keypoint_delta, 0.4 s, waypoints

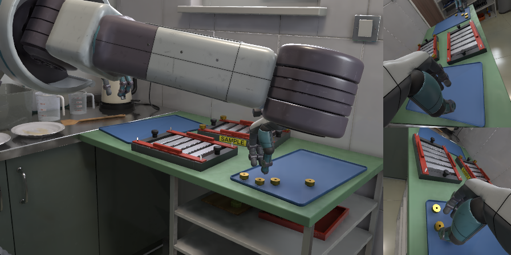R 207 407 1089, 0 100 1, -25 -1 97, 35, tips 22 30 153, 30 86 155, 5 85 154. L -304 312 1631, 0 100 0, -94 0 35, 35, tips 21 -30 154, 30 -85 154, 5 -86 154. Base. Camera 477, 1 27 96, 100 -2 0

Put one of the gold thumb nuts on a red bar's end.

R500544501500499494498500503t499499500i500500500m500500500 L500500501504501498496501501i500501500m500501500 B500500500
